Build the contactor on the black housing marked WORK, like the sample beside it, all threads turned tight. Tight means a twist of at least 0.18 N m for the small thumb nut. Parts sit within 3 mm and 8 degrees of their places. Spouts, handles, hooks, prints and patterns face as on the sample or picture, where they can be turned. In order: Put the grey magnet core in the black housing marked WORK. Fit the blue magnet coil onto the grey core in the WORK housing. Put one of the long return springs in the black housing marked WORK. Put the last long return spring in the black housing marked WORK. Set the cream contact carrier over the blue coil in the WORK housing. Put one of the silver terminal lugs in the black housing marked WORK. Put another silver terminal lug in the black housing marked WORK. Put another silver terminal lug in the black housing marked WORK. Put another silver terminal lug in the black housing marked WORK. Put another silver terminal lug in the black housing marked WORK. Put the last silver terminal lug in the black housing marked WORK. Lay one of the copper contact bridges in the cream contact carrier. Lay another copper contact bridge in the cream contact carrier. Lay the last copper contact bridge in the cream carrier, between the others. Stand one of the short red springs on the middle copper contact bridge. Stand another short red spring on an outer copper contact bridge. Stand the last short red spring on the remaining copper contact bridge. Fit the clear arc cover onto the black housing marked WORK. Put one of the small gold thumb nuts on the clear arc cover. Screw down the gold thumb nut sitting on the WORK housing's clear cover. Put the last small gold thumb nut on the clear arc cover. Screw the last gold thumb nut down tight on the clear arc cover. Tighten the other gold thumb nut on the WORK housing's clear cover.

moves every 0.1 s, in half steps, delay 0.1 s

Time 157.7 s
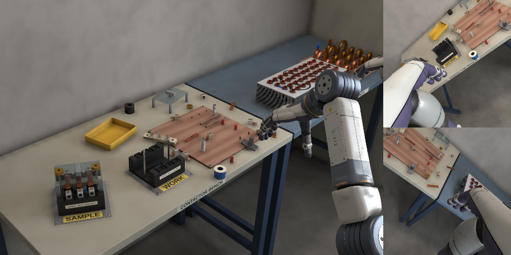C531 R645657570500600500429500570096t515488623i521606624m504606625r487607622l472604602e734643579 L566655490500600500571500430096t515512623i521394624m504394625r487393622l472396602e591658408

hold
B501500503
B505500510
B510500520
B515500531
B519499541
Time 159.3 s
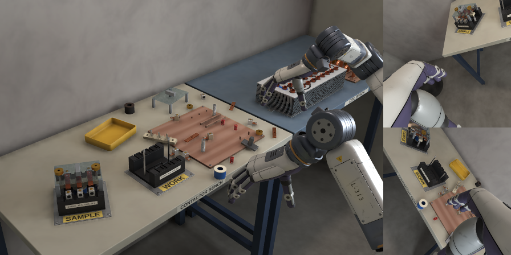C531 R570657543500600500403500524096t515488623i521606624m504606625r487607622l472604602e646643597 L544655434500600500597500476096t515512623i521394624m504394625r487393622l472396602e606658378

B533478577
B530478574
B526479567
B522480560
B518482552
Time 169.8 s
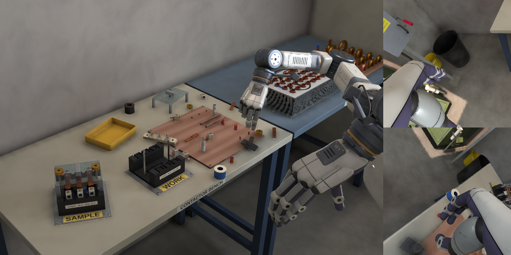C531 R560699588491599508467504406023t516528624i523566625m506566624r490540565l479539559e641666642 L555630400500600500599500517096t515512623i521394624m504394625r487393622l472396602e636633373

R509544527510444499500
R509542524510446499500
R508538520508452500500
R504528513507466499500
R501516507506480500500
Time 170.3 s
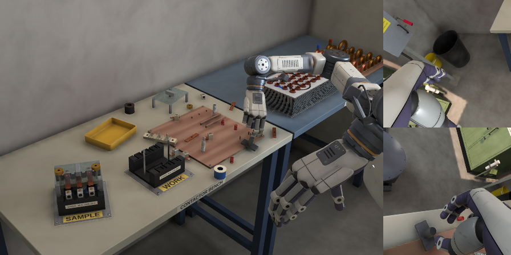C531 R562709595487599510511512401029t515525624i524569625m506569625r490540566l479539560e636666642 L555630400500600500599500517096t515512623i521394624m504394625r487393622l472396602e636633373

R501508501503490500500
hold
hold
hold
R499510501
R498522504t500505500i500496500m500496500
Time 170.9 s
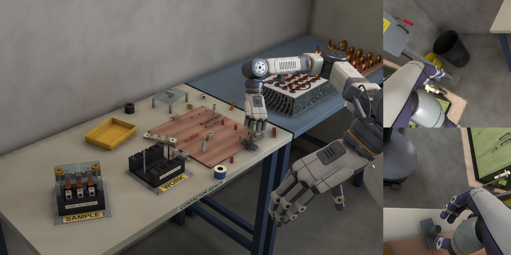C531 R562711595486598511521514403029t515525624i524569625m506569625r490540566l479539560e635665642 L555630400500600500599500517096t515512623i521394624m504394625r487393622l472396602e636633373

R497530506t500506499i500498500m500498500
R498530504t500504500i500496500m500496500
R498526504t500505499r500500499l500500499
R500520503t500503500i500495500m500496500r499500500l501500500
R499512501t500503500i500495500m500495500
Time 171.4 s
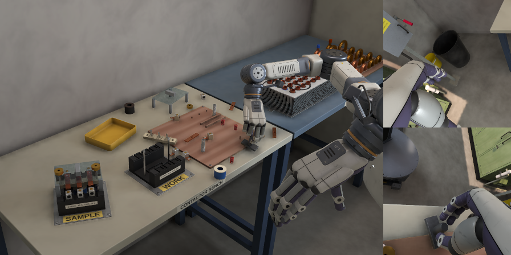C531 R562717596486598511521514403020t515530624i524565625m506565625r490540566l479539560e635665642 L555630400500600500599500517096t515512623i521394624m504394625r487393622l472396602e636633373

Rt500502501i500495500m500495500r500500501
Rt500503500i500495500m500501500
Rt499500500i500499500m500499500
Rt500506498i499497499m500496499r500500499l500500499
Rt501511496i499495497m500493497r500500497l500500497
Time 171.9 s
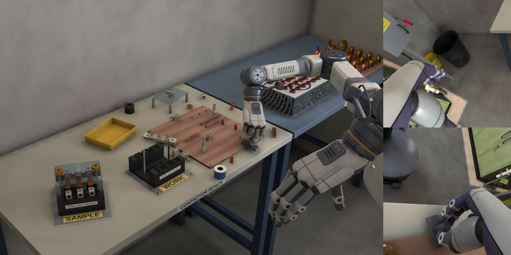C531 R562719596486598511520514403013t515533625i524560626m506562625r490540566l479539560e635665642 L555630400500600500599500517096t515512623i521394624m504394625r487393622l472396602e636633373

Ri499494498
R500498500t501512497i499494498m500494498r500500497l501500497
R496482498500504500500t501511497r500500497l501501497
R486466494497510500500r500500497
R459450481494526503500r500500497l500500498
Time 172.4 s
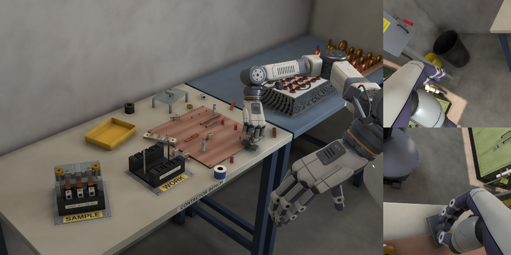C531 R561718596486598511520514403010t515534624i524559625m507560625r490540562l479539556e635665642 L555630400500600500599500517096t515512623i521394624m504394625r487393622l472396602e636633373

R433442467491544503500r500500497l500500498
R413438458490556504500t502513496i499493498m499493497l500500498
R406440454489560503500t502514495i498492497m499492496r500501498l500501498
R403444454489560503500t502516494i498491497r500501498
R402444452489560503500l500501499
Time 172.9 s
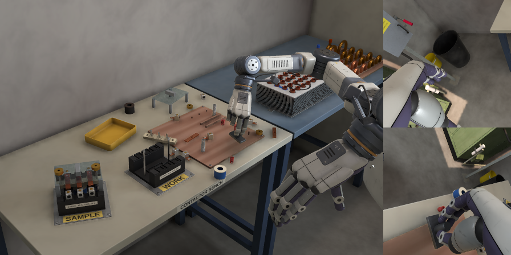C531 R546705589488599509486507401010t516534624i524559625m506560625r490540558l479540552e626665641 L555630400500600500599500517096t515512623i521394624m504394625r487393622l472396602e636633373

R399446452490560501500r499501499l500501499e430484479 Le500498500
R401450451491560503500
R401452451491560503500
R398456451491562503500r500502499
R395456451492562500500
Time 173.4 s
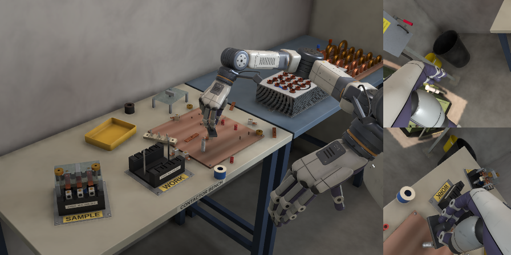C531 R525694579491599506444500417010t516535624i524559625m506560625r490541557l478541551e609662635 L555630400500600500599500517096t515512623i521394624m504394625r487393622l472396602e636633373

R395462451493560501500e419468447
R395466448493562501500
R395472448493562501500
R394484449494562500500
R395502451496560498500
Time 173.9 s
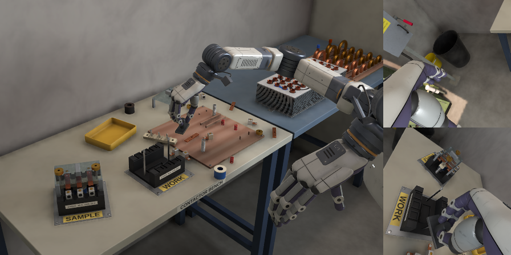C531 R498684565494600502409495459010t516535624i524559625m506560625r490543556l478541551e588655621 L555630400500600500599500517096t515512623i521394624m504394625r487393622l472396602e636633373

R415536460496556498500
R441570473496548498500e456510445
R471594489497530500500e481522477
R490598498
R500600503
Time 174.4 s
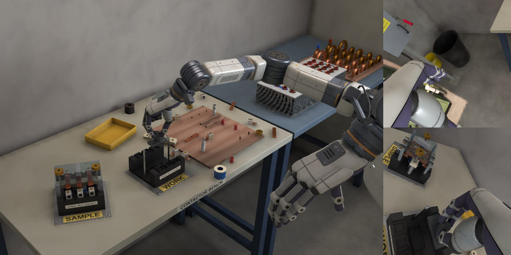C531 R480694557496600500400496499010t516535624i524559625m506560625r490543556l478541551e574655605 L555630400500600500599500517096t515512623i521394624m504394625r487393622l472396602e636633373

R501594501
R501576499
R501554499
R501528501t500515495
R501510501
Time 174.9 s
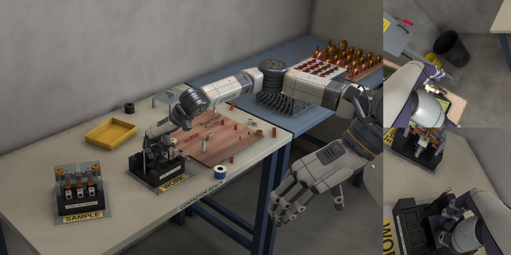C531 R480713557496600500400496499010t516535624i524559625m506560625r490543556l478541551e574663606 L555630400500600500599500517096t515512623i521394624m504394625r487393622l472396602e636633373

hold
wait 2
R500500497
R500502497501498501500
R500504494
R500508497
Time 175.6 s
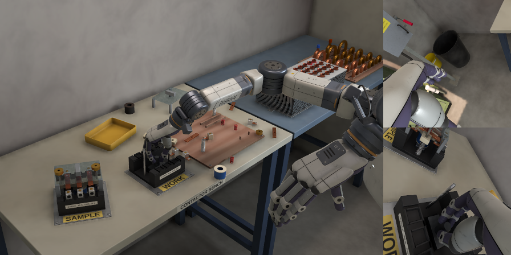C531 R480716557496600500400496499010t515535624i524558625m506560625r490543556l478541551e574664606 L555630400500600500599500517096t515512623i521394624m504394625r487393622l472396602e636633373

R500510500
hold
hold
hold
R500500500t501514495i499493497m500493497
Rt500506498i499497499m500497499
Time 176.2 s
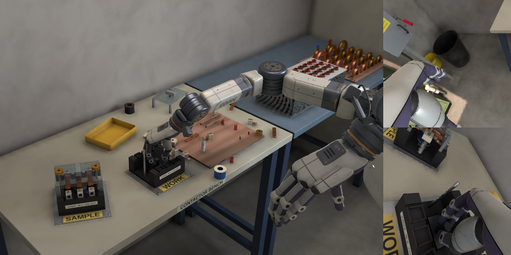C531 R480717556495600500400495499010t515535624i524558625m506560625r490543556l478541551e574665606 L555630400500600500599500517096t515512623i521394624m504394625r487393622l472396602e636633373

Rt500499500i500501500m500501500
Rt500497500i500503500m500503500
Rt500496500i500504500m500504500
Rt500496500i500504500m500504500
Ri500504500r500499501l500499501
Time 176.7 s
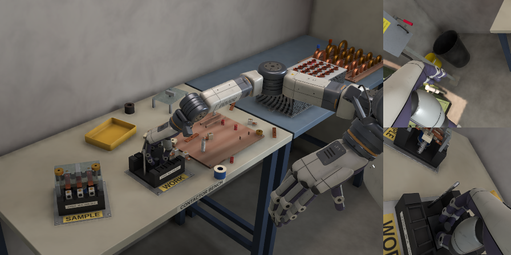C531 R480717556495600500400495499016t515531624i524561625m506563625r490543556l478541551e574665606 L555630400500600500599500517096t515512623i521394624m504394625r487393622l472396602e636633373

Rr500500503l501498503
Rr500499504l500498505
R500484500r500498507l500499503
R501464499t500499500l500500502e499478499
R504432499r500499504l501500502
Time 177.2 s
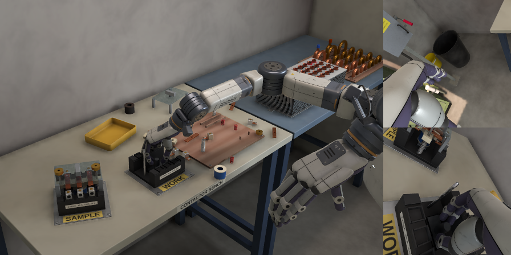C531 R480716556495600500400495499022t515529624i524565625m506565625r490541562l478539555e574664606 L555630400500600500599500517096t515512623i521394624m504394625r487393622l472396602e636633373

R513410499501498499500t500497500i500503500m500503500r500500502
R544426497500494497500t500485500i500515500m500515500r500500502l500500502
R584466492500488497500l500500502
R615508493500484497500
R625524492499482499500l500500502e562508568
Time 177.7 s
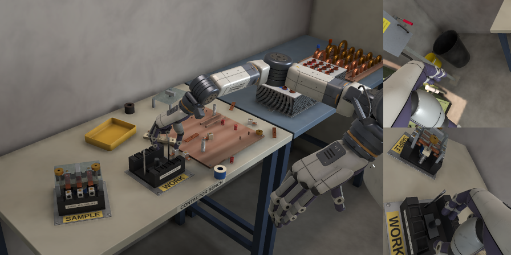C531 R491702555496600501400496494048t515516624i524579625m506579625r490540566l478539558e578658611 L555630400500600500599500517096t515512623i521394624m504394625r487393622l472396602e636633372

R626532490499482499500e565510565
R626534490500482497500e564512558
R622538492500484497500e561514550
R616540491500484497500e558514544
R595538492499486496500
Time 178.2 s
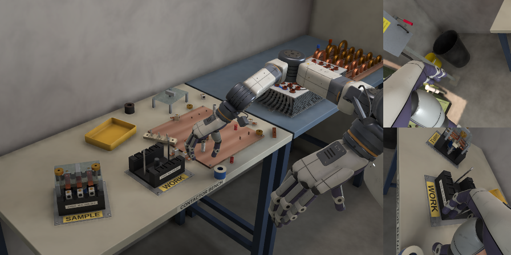C531 R520710553497600500402497480052t515513624i524580625m506580625r490540566l478539560e593661625 L555630400500600500599500517096t515512623i521394624m504394625r487393622l472396602e637633372

R567532494500490497500
R535522497499494499500
hold
hold
hold
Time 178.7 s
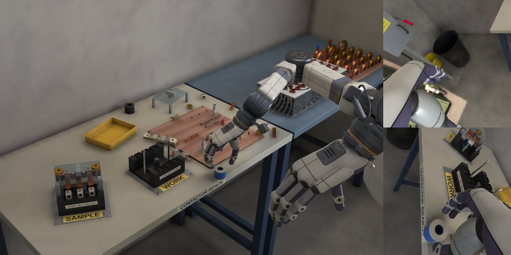C531 R532715552497600499404497474052t515513624i524580625m506580625r490540566l478539560e600663631 L555630400500600500599500517096t515512623i521394624m504394625r487393622l472396602e636633372

R499512499
R497522500t500505500i500495500m500495500
R499532501t501506500i500498500m500498499l501500499
R499530501t500504500i500496500m500496500l501500500
R500526500t500504500m500498500
R500520500t500500501
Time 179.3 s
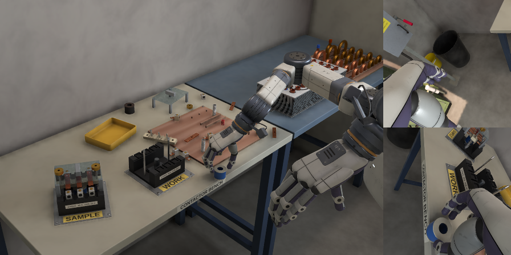C531 R531720552498600499404498474044t515518624i524577625m506577625r490540566l479539559e600665630 L555630400500600500599500517096t515512623i521394624m504394625r487393622l472396602e636633372

R500512500t500504500i500498500m500498500r500500499l500500499
Rt500499500i500500501m501500500r499500500l500499500
Ri500501500r500500501l500499500
R500500500t500504500i500495500m500495500r500500501l500500501
Ri500493499m500495500
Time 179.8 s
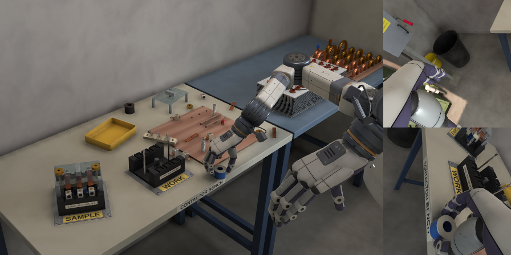C531 R531722552498600499404498474041t515519624i524575626m507575625r490540566l479539560e600665630 L555630400500600500599500517096t515512623i521394624m504394625r487393622l472396602e636633372

Ri500495500m500495500
Rt500502500i500499500m500499500
Rt501508498i499497499m500497499r500500498l500500498
Rt501514497i499494499m499495498r500500497l501500497
R500498500t501515497m499494498r500500497
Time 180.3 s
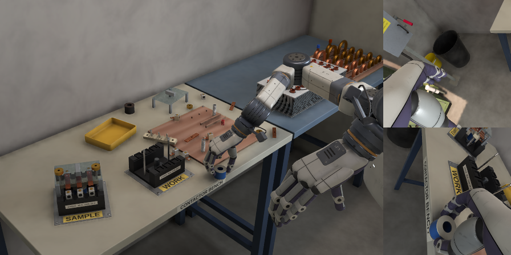C531 R531722552498600499404498474035t515522624i524572625m507572625r490540566l479539559e600665630 L555630400500600500599500517096t515512623i521394624m504394625r487393622l472396602e636633372

R499480499t501515497i499492499m500493498r500500497l501501497
R494458500r500500497
R477430502i499492498r500500497l500500498
R456414503r500500497l500500498
R426414504e467470477
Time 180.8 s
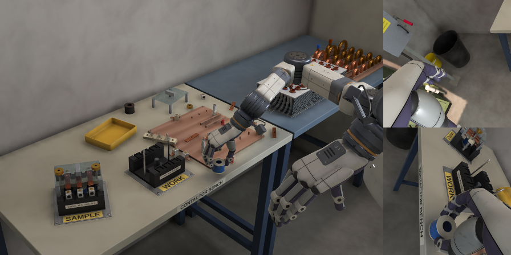C531 R529714553498600499404497474034t515522624i524571626m506571625r490540561l479540555e600664630 L555630400500600500599500517096t515512623i521394624m504394625r487393622l472396602e636633372

R404430506r500501497l500501498e453472465
R388452510e444478456
R381468509e443482452
R377486510500500500500t500514497r500501498l500501498
R378500508
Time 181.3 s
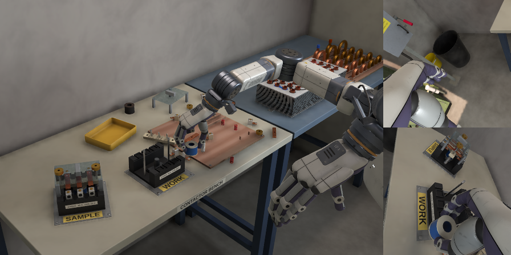C531 R505700554498600499404498473034t515522624i524571625m506571625r490541558l479541553e589658622 L555630400500600500599500517096t515512623i521394624m504394625r487393622l472396602e636633373

R382520510
R392536509r499501499
R425542508
R457540505
R486526502
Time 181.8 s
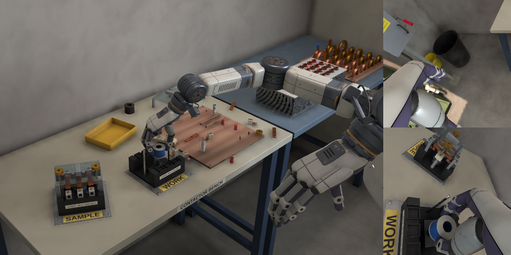C531 R481706556499600499404499473034t515522624i524571625m506571625r490542556l478541551e575660608 L555630400500600500599500517096t515512623i521394624m504394625r487393622l472396602e636633373

hold
R500502500
hold
hold
hold
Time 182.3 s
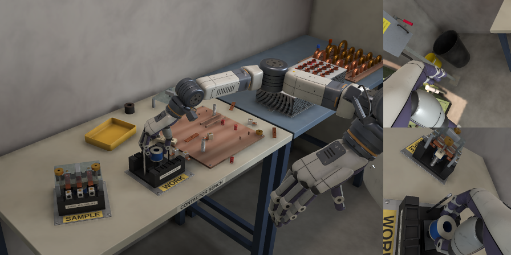C531 R480709556498600499404498474034t515522624i524571625m506571625r490542556l478541551e575662607 L555630400500600500599500517096t515512623i521394624m504394625r487393622l472396602e636633373

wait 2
R503502500
R503506500
R500510500
R500512500
R500512500t502514497r500501500
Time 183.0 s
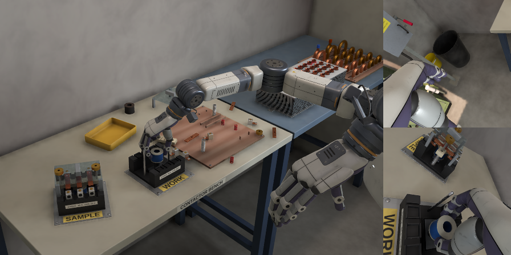C531 R480710557498600499404498474034t515522624i524571625m506571625r490542556l478541551e575662607 L555630400500600500599500517096t515512623i521394624m504394625r487393622l472396602e636633373

R500512500
R500512500
R500512500e499498499
R501512499
R501512499
